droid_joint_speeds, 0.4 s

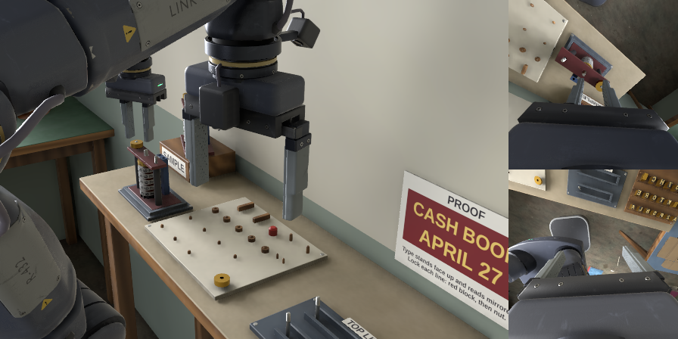R joints -5 -24 1 103 -20 102 3, 232 -305 300, 0 0 -100, 0 -100 0, 110. L joints 12 39 29 69 -38 82 -147, 562 233 136, 0 0 -100, -23 97 0, 34. Torso joints 489. Camera -198 -657 567, 72 56 -41, 62 -79 0

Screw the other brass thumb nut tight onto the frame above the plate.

[0.00, 0.00, 0.00, 0.00, 0.00, 0.00, 0.00, 0.00, -0.32, -0.08, -0.10, 0.29, 0.10, -0.12, 1.04, 0.69, 0.000]
